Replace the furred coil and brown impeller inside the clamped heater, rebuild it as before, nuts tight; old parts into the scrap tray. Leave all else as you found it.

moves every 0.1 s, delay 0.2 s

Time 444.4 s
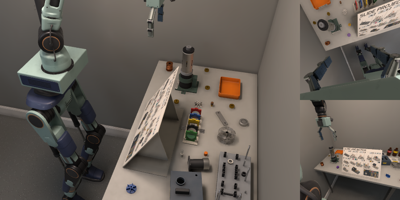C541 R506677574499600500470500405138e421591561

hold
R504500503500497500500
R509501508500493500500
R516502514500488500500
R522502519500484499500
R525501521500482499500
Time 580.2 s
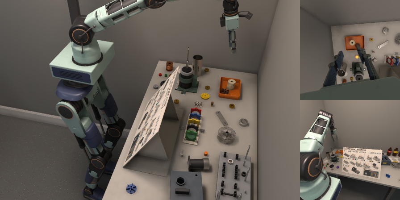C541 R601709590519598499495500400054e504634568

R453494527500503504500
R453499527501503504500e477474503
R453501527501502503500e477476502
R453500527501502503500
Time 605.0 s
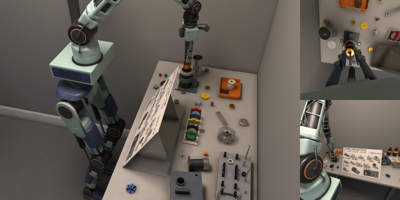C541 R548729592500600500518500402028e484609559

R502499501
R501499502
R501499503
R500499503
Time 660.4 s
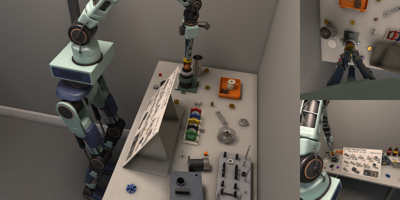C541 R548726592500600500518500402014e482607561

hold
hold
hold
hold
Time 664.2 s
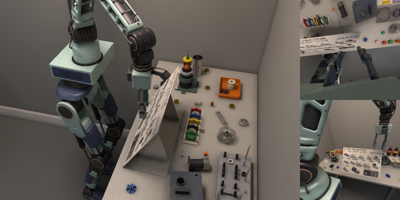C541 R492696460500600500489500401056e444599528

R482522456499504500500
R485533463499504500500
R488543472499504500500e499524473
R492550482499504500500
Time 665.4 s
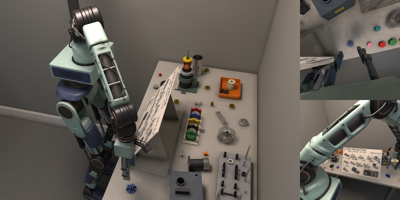C541 R479746429500600501475501403056e448629496

R499517500
R499508500
R500504500
hold
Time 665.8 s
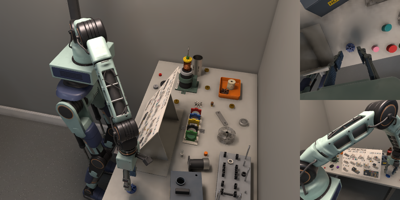C541 R479761430500600500475500403056e450638492

hold
hold
R500506499
R500512499
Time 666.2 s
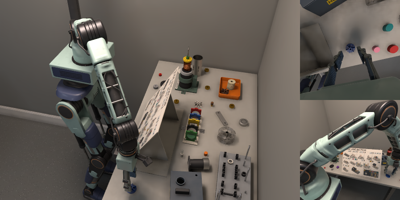C541 R479762430500600500475500403056e450638492

R500516499
R500516500
R500513500
R500509500
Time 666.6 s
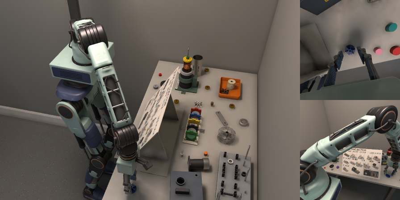C541 R479767429500600500475500403056e451641491

R501505500
hold
R500500500
R499499500500500500460
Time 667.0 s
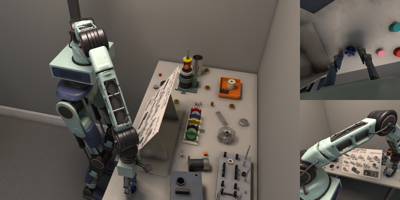C541 R479771429500600500475500403056e451644489

R500500500500500500460
R500500500500500500460
R500500500500500500460
R500500500500500500460
hold
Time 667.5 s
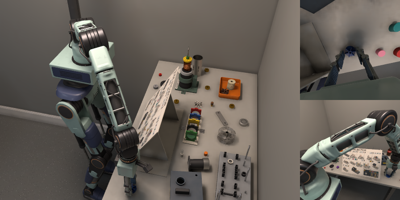C541 R479771429500600500475500403041e451644490

hold
hold
R500493500
R500484500
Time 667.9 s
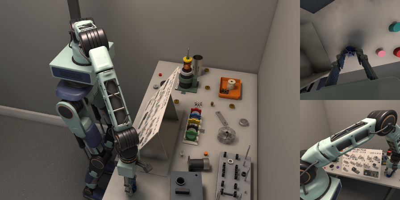C541 R479771429500600500475500403040e451644490

R500470500
R500459500
R500450500
R500447500
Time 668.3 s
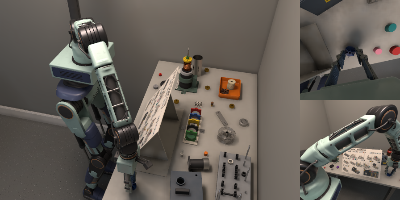C541 R479764429500600500475500403040e450639491

R500447500
R500446500501499500500
R500447500501497500500
R500447500500497500500
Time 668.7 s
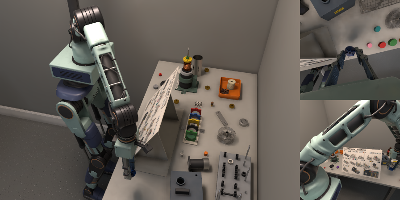C541 R479741429500600499475500403040e448626498

R502446504500497500500
R504448510501496501500
R508454519501496501500
R513459528500496500500
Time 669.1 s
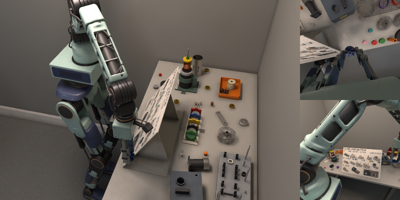C541 R480714431501600500480500402040e445614507

R516469537500497500500
R519479544501497500500
R521490547501496500500
R521496548501497500500
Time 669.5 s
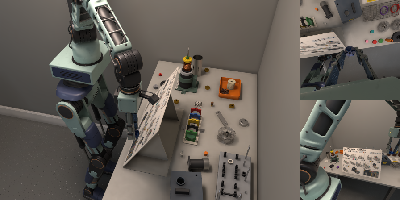C541 R484699442500600499485499401040e444606517

R521499550501497500500
R522500551501497500500e498487525
R522500549501497500500e497490523
R522500550501497500500e499491523
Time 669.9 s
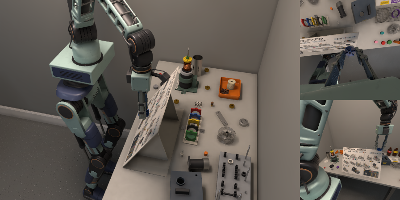C541 R494696463500600500490500400040e444598530

R521499550501497500500e500491522
R521499550500497500500e500492521
R521500549500497500500
R521500550501497500500
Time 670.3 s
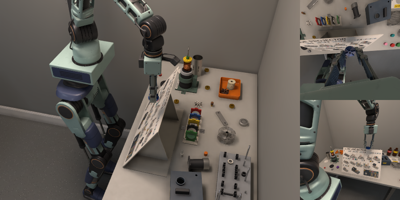C541 R503696485500600500495500400040e444593541

R522500551501497500500
R522500550501497500500
R522500550501497500500
R522500551501497500500
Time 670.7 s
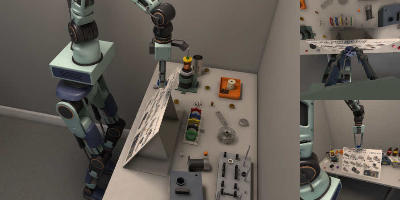C541 R512696507500600499499499400040e444591549

R521500551501497500500
R521500549501497499500
R521500549501497499500
R522500551501497500500
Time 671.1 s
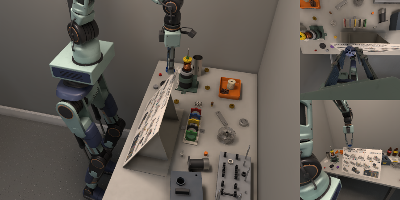C541 R522696529499600500504500400040e446590554

R522500550500497500500
R521500549500497500500
R521500550501497499500
R521500551501497499500
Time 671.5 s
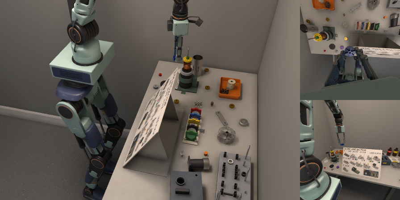C541 R531696551500600499508500400040e451591556

R521500550501497500500e522509502
R520500549501497500500e524510503
R519503545501497500500e524511506
R517506542500497499500e524511508
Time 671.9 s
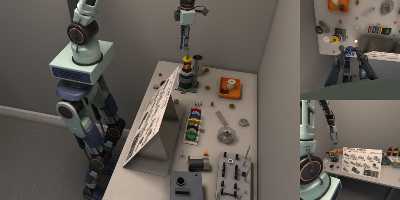C541 R540696573500600500513500401040e460594558

R512513527500498499500e518509506
R507518515
R502519506501499500500
R500516501
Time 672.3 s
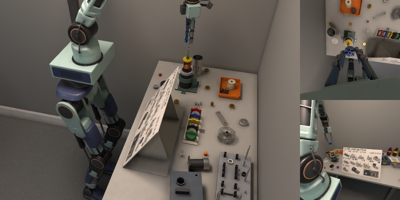C541 R547699590500600499517499401040e471599562

R500509499500499500500
hold
R500500500
hold
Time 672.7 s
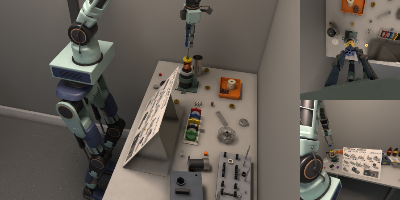C541 R548706592500600500518500402040e474601562

hold
R499502500
R499504499
R500505499
R500506500
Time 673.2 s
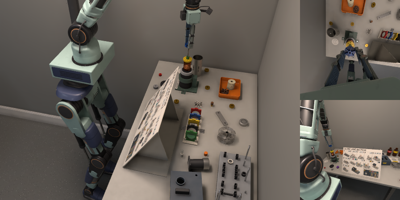C541 R548706592500600500518500402040e474601562

R500506501
R500506501
R500509501
R500510500
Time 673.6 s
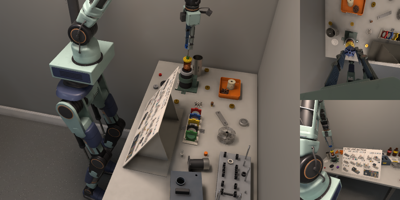C541 R548708592500600500518500402040e475602562

R499510500
hold
hold
hold
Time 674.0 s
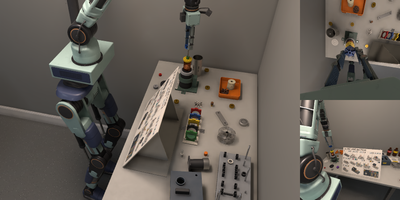C541 R548708592501600500518500402040e475602562

R499511500
R499512500
R499513500500500501500
R499513500
hold
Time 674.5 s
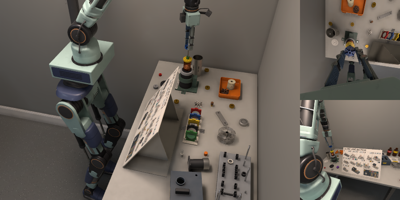C541 R548709592501600500518500402040e475602562

hold
hold
R499515500
R499521500
R499526500
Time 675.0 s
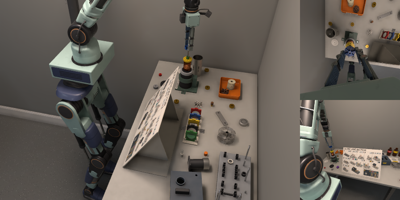C541 R548710592501600500518500402040e475602562

R499529500
R499529500
R499527500
R499522500
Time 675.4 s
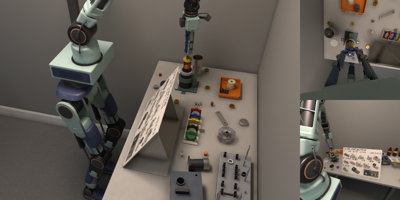C541 R548717592501600500518500402040e479604562

R499519500
R499516500
R499515500
hold
